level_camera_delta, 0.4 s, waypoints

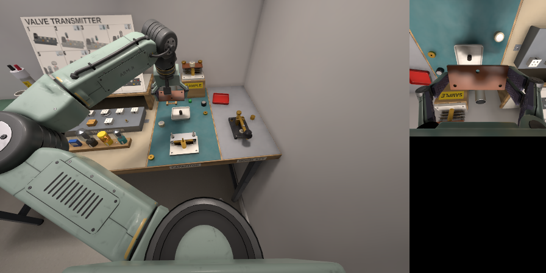R -143 341 517, -10 93 35, -99 -6 -13, 107. Base. Camera 482, 0 77 64, 100 0 0

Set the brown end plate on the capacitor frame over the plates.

R549521354467500490486 B500500500
